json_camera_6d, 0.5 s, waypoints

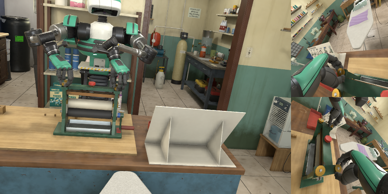R -388 -66 1187, -14 94 30, 88 26 -40, 18, tips 14 31 123, 24 65 125, 6 63 124, -10 40 63, -21 39 56. L -140 -47 1225, -12 94 31, -69 -31 66, 19, tips 16 -29 124, 24 -63 124, 6 -64 124, -10 -40 62, -21 -40 56. Base. Camera 630, 12 -94 -31
{"right": {"position": [-0.388, -0.066, 1.187], "rotation": [0.454, -0.213, 0.865, 0.880, 0.255, -0.400], "gripper": 0.018, "thumb": [0.014, 0.031, 0.123], "index": [0.024, 0.065, 0.125], "middle": [0.006, 0.063, 0.124], "ring": [-0.010, 0.040, 0.063], "little": [-0.021, 0.039, 0.056]}, "left": {"position": [-0.140, -0.047, 1.225], "rotation": [-0.718, 0.133, -0.684, -0.685, -0.307, 0.660], "gripper": 0.019, "thumb": [0.016, -0.029, 0.124], "index": [0.024, -0.063, 0.124], "middle": [0.006, -0.064, 0.124], "ring": [-0.010, -0.040, 0.062], "little": [-0.021, -0.040, 0.056]}, "base": [0.000, 0.000, 0.000]}

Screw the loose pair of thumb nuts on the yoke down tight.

{"right": {"position": [-0.387, -0.067, 1.188], "rotation": [0.990, 0.103, 0.099, 0.062, 0.314, -0.948], "gripper": 0.004, "thumb": [0.017, 0.039, 0.122], "index": [0.023, 0.060, 0.124], "middle": [0.006, 0.059, 0.124], "ring": [-0.010, 0.041, 0.057], "little": [-0.021, 0.041, 0.052]}, "left": {"position": [-0.139, -0.047, 1.226], "rotation": [-0.956, -0.194, 0.222, 0.269, -0.266, 0.926], "gripper": 0.004, "thumb": [0.014, -0.043, 0.120], "index": [0.022, -0.056, 0.122], "middle": [0.005, -0.055, 0.121], "ring": [-0.010, -0.041, 0.058], "little": [-0.021, -0.041, 0.052]}, "base": [0.000, 0.000, 0.000]}
